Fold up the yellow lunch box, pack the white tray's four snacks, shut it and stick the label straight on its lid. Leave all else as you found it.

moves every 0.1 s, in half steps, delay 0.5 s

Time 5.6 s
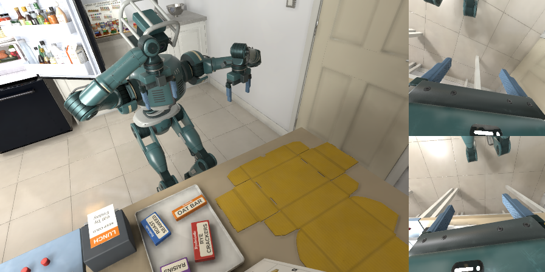C539 R450610443500600500579500561110e391589412 L531637492500600500579500561110e558615554

hold
R500498500 L500498500
R500490500e500490500 L500490500e500490500
R500478500e500478500 L500478500e500478500
R500468500e500466500 L500468500e500466500
R500460500e500460500 L500460500e500460500
R500452500e502454500 L500452500e500454498
R500442500e502450502 L500444500e500450496
R500448500e502452502 L500448500e500452498
R500456500e500456500 L500456500e500456498
R500460500e500458500 L500458500e500458500
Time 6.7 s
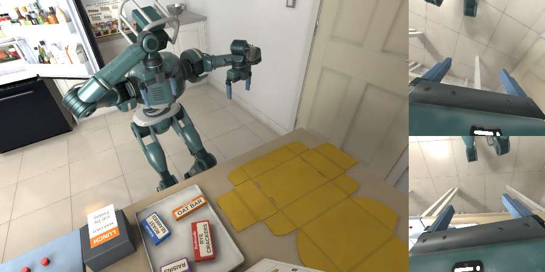C539 R450606443500600500579500561110e391585412 L531633492500600500579500561110e558611554

R500460500e500460500 L500460500e500458500
R500460500e500460500 L500460500e500460500
R500460500e500460500 L500460500e500460500
R500462500e500460500 L500460500e500460500
R500460500e500460500 L500460500e500460500
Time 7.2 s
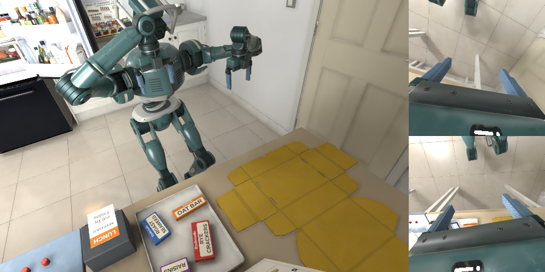C539 R450593443500600500579500561110e392573413 L531620492500600500579500561110e558599554

R500460500e500458500 L500460500e500460500
R500458500e500458500 L500458500e500458500
R500460500e500460500 L500460500e500458502
R500460500e500460500 L500460500e500460500
R500460500e500460500 L500460500e500460500
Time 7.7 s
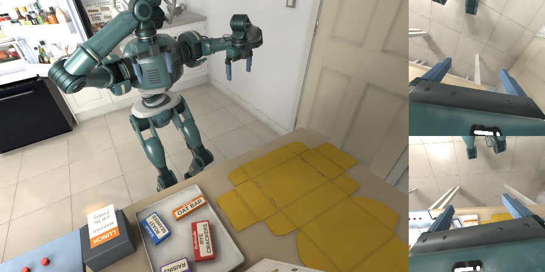C539 R450583443500600500579500561110e392562413 L531610492500600500579500561110e558588554

R500460500e500460500 L500460500e500460500
R500460500e500460500 L500460500e500460500
R500460500e500460500 L500462500e500460500
R500460500e500460500 L500460500e500460500
R500460500e500460500 L500460500e500460500
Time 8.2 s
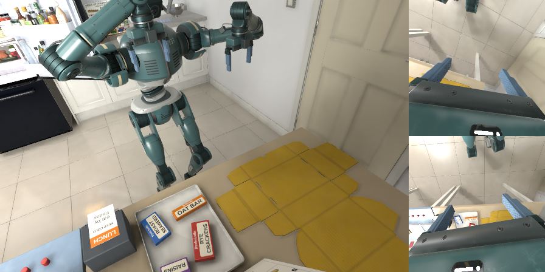C539 R450572443500600500579500561110e392551413 L531598492500600500579500561110e558577554

R500466500e500462498 L500464500e500462502
R500476500e498468496 L500476500e500468504
R500486500e498480498 L500488500e500480504
L500496500
hold
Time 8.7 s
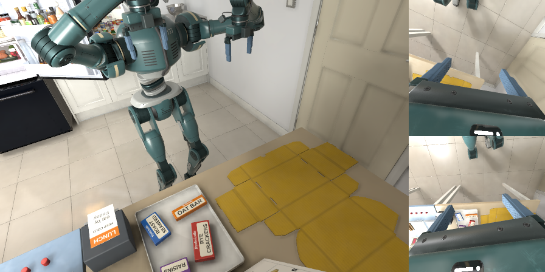C539 R450561443500600500579500561110e392541413 L531588492500600500579500561110e558567554

hold
hold
hold
B502501499
B510504498
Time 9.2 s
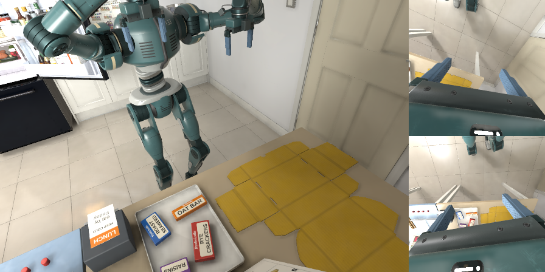C539 R450556443500600500579500561110e391534412 L531582492500600500579500561110e558560554

B521509495
B534514492
B544518489
B552522487
B557524486
B560525485
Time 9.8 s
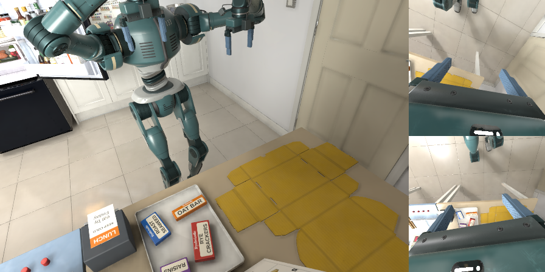C539 R451555442500600500579500561110e392534411 L531582492500600500579500561110e559560553

B560525485
B558524486
B552521487
B545518489
B535514491
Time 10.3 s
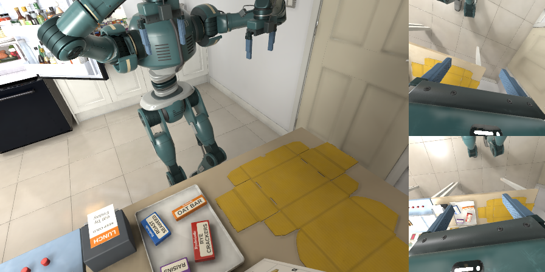C539 R470555429500600500582500558110e410534400 L552582475500600500582500558110e582560535

B524510494
B511505497
hold
hold
hold
